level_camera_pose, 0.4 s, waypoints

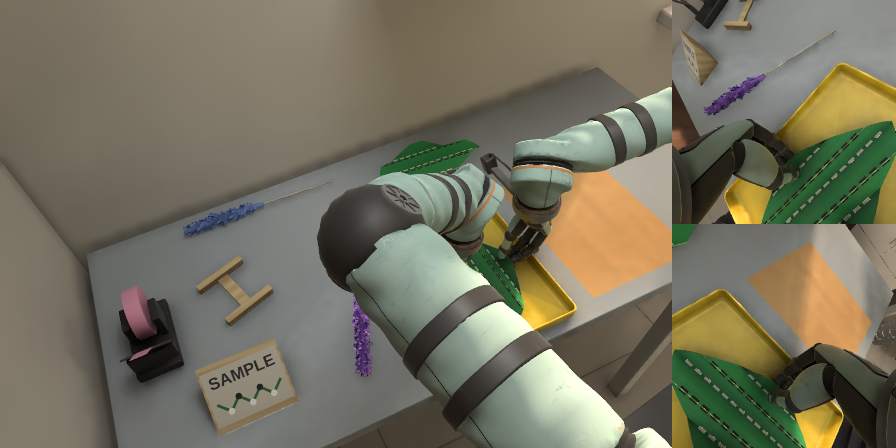R 217 735 516, -48 85 -22, 79 53 31, 8, tips 13 30 105, 17 50 106, 5 50 105. L 132 736 478, 50 85 19, 78 -53 33, 8, tips 13 -30 104, 18 -50 106, 4 -50 105. Base. Camera 1569, -6 77 63, 100 8 0
R554684379452585478579553531008t500500500i500500500m500500500 L533684370550585519578447533008t500500500i500500500m500500500 B500500500

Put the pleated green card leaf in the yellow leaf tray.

R557679380450584478578554531014t500496500i501503499m500503500 L531679368550585519578447533014t500504500i499497499m500497500
